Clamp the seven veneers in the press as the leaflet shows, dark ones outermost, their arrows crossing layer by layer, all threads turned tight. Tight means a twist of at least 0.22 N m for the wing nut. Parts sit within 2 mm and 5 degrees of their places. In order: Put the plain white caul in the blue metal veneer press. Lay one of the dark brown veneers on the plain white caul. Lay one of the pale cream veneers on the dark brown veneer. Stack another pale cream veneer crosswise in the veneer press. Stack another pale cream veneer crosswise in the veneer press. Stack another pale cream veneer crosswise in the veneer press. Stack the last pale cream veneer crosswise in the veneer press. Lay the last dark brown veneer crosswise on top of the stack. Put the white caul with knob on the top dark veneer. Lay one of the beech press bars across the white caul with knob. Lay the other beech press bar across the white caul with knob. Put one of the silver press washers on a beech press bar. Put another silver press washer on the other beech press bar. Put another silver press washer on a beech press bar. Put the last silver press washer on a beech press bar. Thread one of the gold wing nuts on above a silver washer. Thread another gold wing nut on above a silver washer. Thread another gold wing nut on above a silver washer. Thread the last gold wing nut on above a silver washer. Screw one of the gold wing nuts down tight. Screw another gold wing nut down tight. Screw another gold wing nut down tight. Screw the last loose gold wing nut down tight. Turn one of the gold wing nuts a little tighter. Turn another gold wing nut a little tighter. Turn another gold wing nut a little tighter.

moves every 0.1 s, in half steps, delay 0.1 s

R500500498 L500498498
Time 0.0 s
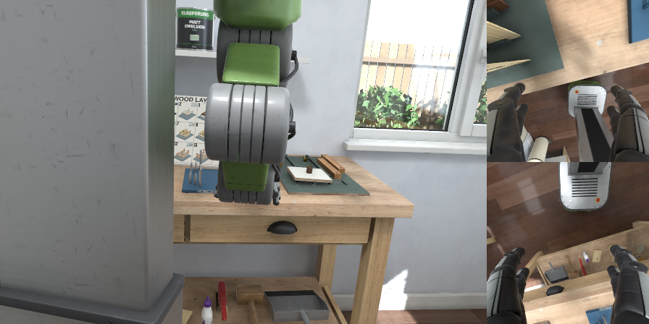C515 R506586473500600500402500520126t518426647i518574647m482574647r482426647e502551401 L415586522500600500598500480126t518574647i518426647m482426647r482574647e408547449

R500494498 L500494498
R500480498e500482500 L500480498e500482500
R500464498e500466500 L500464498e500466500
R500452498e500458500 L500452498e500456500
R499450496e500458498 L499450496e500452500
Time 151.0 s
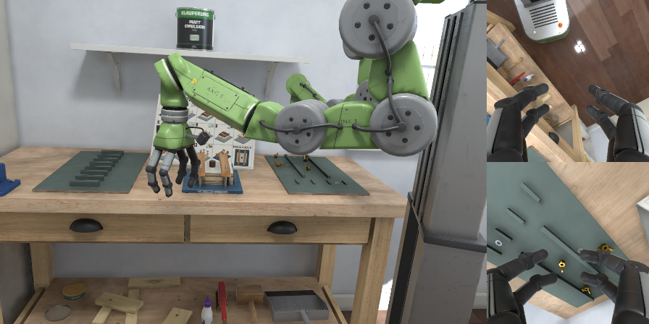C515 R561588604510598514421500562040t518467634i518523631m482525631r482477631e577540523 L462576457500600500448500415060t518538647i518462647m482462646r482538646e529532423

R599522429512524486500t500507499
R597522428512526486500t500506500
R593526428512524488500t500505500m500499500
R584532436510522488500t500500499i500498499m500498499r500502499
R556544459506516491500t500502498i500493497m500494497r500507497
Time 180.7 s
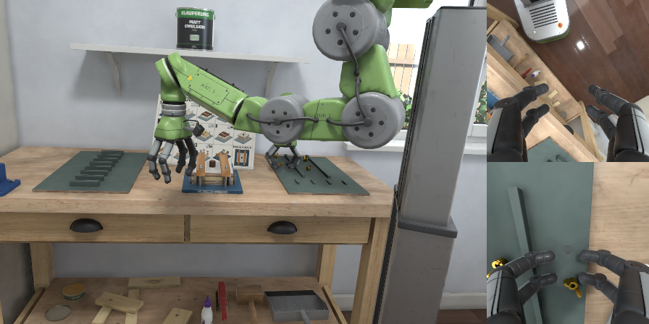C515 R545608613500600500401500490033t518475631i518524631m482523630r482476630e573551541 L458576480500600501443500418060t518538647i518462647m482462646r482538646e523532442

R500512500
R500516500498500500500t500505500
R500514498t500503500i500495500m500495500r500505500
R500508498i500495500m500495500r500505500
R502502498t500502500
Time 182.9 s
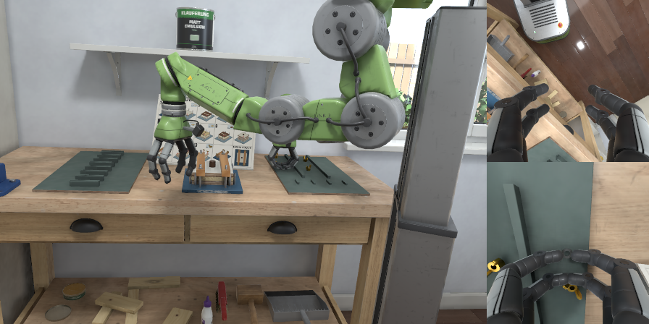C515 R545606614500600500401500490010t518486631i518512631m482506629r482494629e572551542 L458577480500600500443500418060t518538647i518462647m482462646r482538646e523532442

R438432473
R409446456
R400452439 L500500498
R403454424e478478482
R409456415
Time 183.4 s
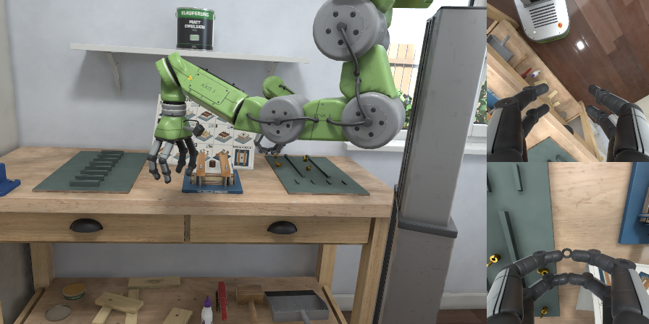C515 R524590603501600500401501490010t518486631i518512631m482506629r482494629e567543540 L458577480500600500443500418060t518538647i518462647m482462646r482538646e523532442

R415460410498500502500
R414470408
R412478406
R415488402
R423496398
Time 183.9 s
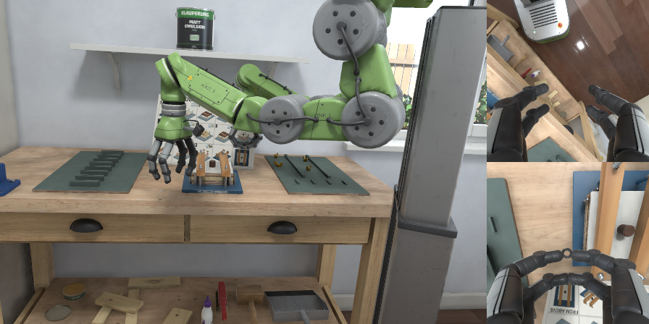C515 R503582580500600501401500490010t518486631i518512631m482506629r482494629e562538535 L458576480500600500443500418060t518538647i518462647m482462646r482538646e523532442

R445500396
R470506400
R488518431
R498530468
R501530492
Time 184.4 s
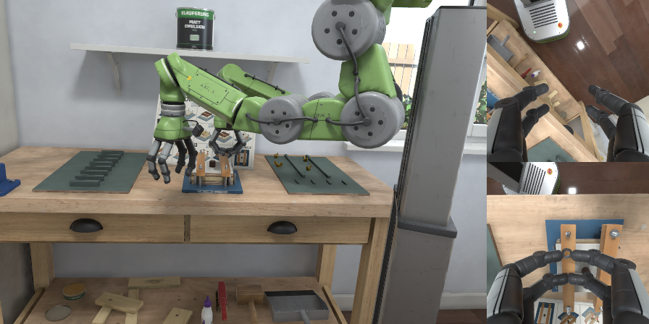C515 R490585555500600501401500490010t518486631i518512631m482506629r482494629e561537529 L458577479500600501443500418060t518538647i518462647m482462646r482538646e523532442

R500522500
R500512502
R502502500
hold
hold
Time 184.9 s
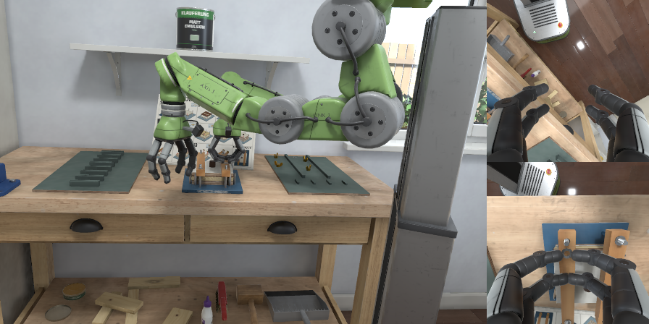C515 R489589555500600500401500490010t518486631i518512631m482506629r482494629e561539529 L458577480500600500443500418060t518538647i518462647m482462646r482538646e523532442

hold
hold
hold
hold
hold
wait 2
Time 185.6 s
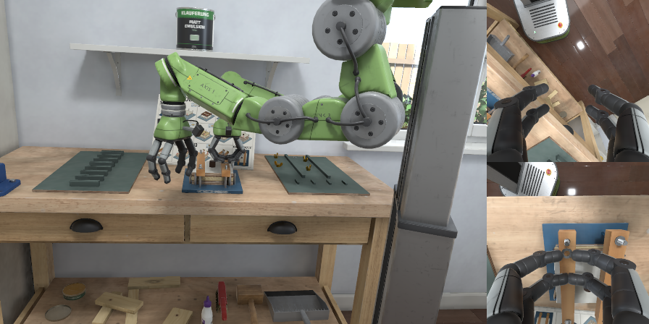C515 R490589555500600500401500490010t518486631i518512631m482506629r482494629e561539529 L458577480500600501443500418060t518538647i518462647m482462646r482538646e523532442

hold
R504500499
hold
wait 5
R501498492
R501498484
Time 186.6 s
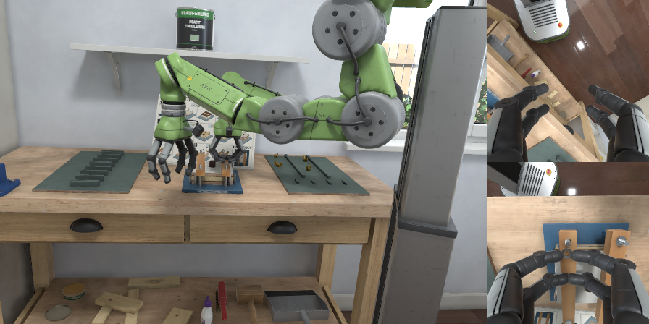C515 R490589554500600500401500490010t518486631i518512631m482506629r482494629e562539528 L458577480500600501443500418060t518538647i518462647m482462646r482538646e523532442

R501500484
R502500487
R501502494
R502502498
R502504500
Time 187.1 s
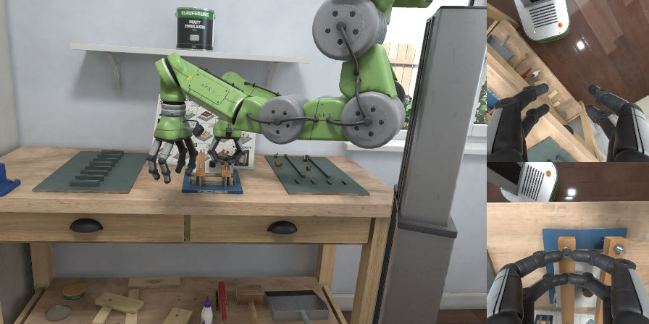C515 R490589551500600500401500490010t518486631i518512631m482506629r482494629e562539528 L458577480500600501443500418060t518538647i518462647m482462646r482538646e523532442

R502506500
R502508500
R502510498
R502510498
R502510500
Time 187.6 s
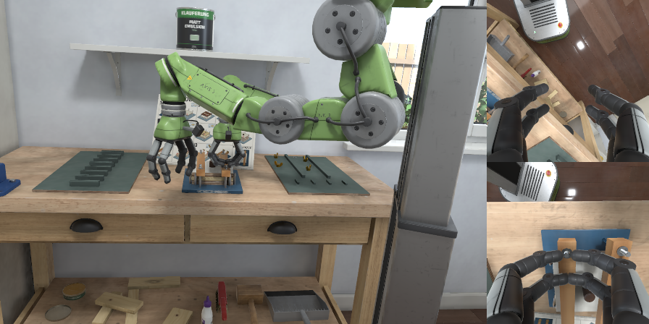C515 R490592551500600500401500490010t518486631i518512631m482506629r482494629e562540528 L458577480500600501443500418060t518538647i518462647m482462646r482538646e523532442

R502506500
hold
hold
R502500498500502500500t500505497i500493496m500495497r500505497
Rt500502499i500497499m500498499r500502499
Rt500499500i500501500m500501500r500499500
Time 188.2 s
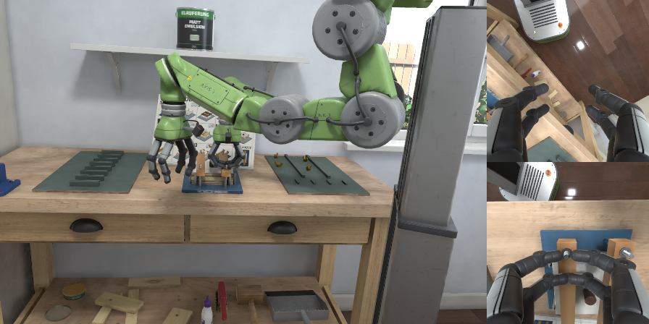C515 R490593551500600500400500490010t518486631i518512631m482506629r482494629e562541528 L458577480500600501443500418060t518538647i518462647m482462646r482538646e523532442

R502500500500498500500t500498500
Rt500497500i500503500m500502500r500498500
R502494500t500497500i500503500m500503500r500497500
R502464502500506500500t500494500i500506500m500507500r500493500
R499438508502518500500t500494500i500506500m500511501r500489501
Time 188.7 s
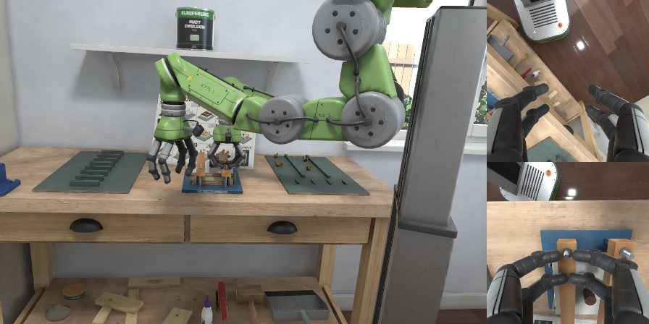C515 R490593552500600500401500490015t518484631i518514631m482508629r482492629e562540528 L458577480500600501443500418060t518538647i518462647m482462646r482538646e523532442

R496446525502546500500t500497500
R495470541504574499500m500507501
R500488557506588499500t500501500r500497500
R514498569506588497500
R542502584508576497500r500499500
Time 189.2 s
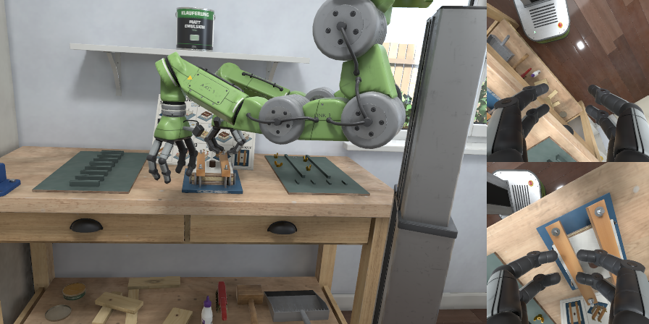C515 R489582562502600503412500547025t518479631i518520631m482520631r482481630e558531532 L458577480500600501443501418060t518538647i518462647m482462646r482538646e523532442

R570504593507560495500
R586504594507546495500
R592504593509532492500
R596508590508524490500
R595510588506518491500
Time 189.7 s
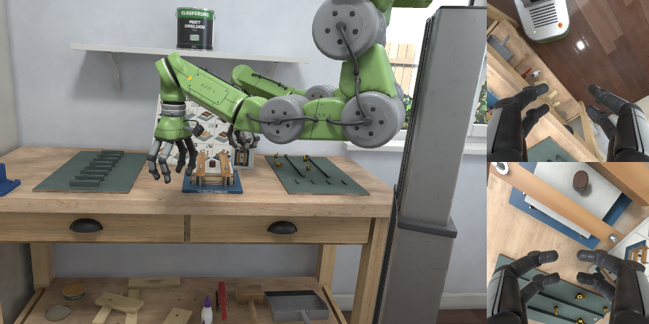C515 R509584588509599506444500583025t518480631i518520631m482520631r482480630e563532536 L458576480500600501443501418060t518538647i518462647m482462646r482538646e523532442

R595514587506510491500
R595516587508502490500
R591520589508482490500
R586524592508464490500
R577520598509464492500
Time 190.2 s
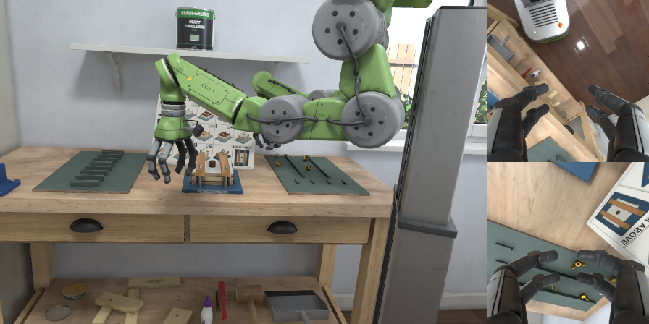C515 R532588611516598510446500584025t518480631i518520631m482520631r482480630e566535542 L458577480500600501443501418060t518538647i518462647m482462646r482538646e523532442

R570512605511470492500
R567508610511474492500
R567510610511476492500
R567510610511476492500
R567508610511474492500
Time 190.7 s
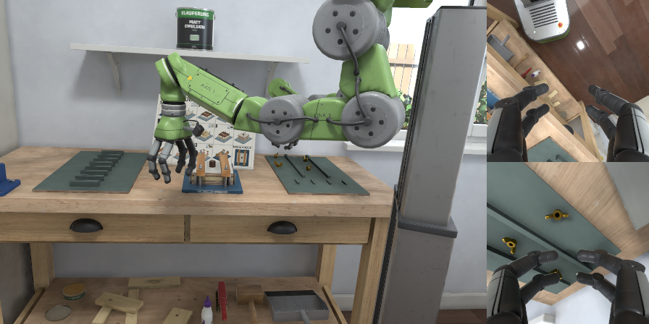C515 R553593644519596522425500566025t518480631i518520631m482520631r482480630e567540559 L458577480500600501443501418060t518538647i518462647m482462646r482538646e523532442

R566510608511474494500
R561516599511478494500
R541532568509484494500
R520548533506490497500
R508544511
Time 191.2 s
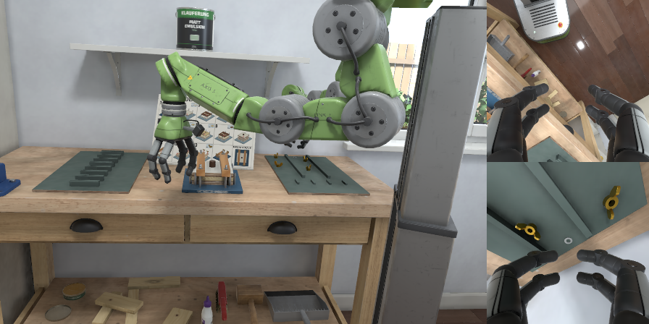C515 R567598668519593530415500552025t518480631i518520631m482520631r482480630e570538573 L458576480500600501443500418060t518538647i518462647m482462646r482538646e523532442

R500528500504496499500
R497514496
hold
hold
hold
